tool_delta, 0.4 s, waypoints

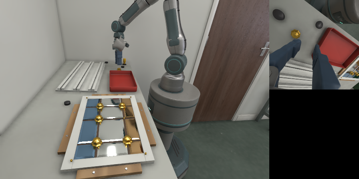R -86 330 994, 7 97 -22, 34 -24 -91, 41. Base. Camera 405, 4 48 88, 100 -8 0

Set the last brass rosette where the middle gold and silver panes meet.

R510445522501501500500 B500500500
